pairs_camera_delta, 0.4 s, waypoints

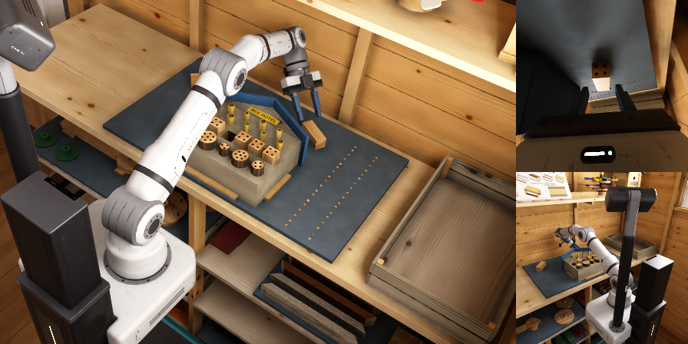R 150 -168 1714, 24 97 7, 90 -25 35, 49. Base. Camera 2049, 9 -70 -71

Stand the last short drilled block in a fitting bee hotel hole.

position x=-1 y=+19 z=+19 | base forward=+0 left=+0 turn_left=+0.0
